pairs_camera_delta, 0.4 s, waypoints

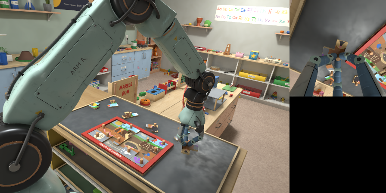R 162 174 732, -8 92 39, -88 -25 40, 6, tips 0 -11 146, 11 6 146, -9 5 145. Base. Camera 511, 8 -92 -39

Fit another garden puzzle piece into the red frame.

position x=-49 y=-7 z=-2 rotation rx=-3.0 ry=+32.1 rz=+13.9 grip=-6 thumb thumb_x=+0 thumb_y=+11 thumb_z=-6 index index_x=-15 index_y=-8 index_z=-9 middle middle_x=+15 middle_y=-8 middle_z=-9 | base forward=+0 left=+0 turn_left=+0.0
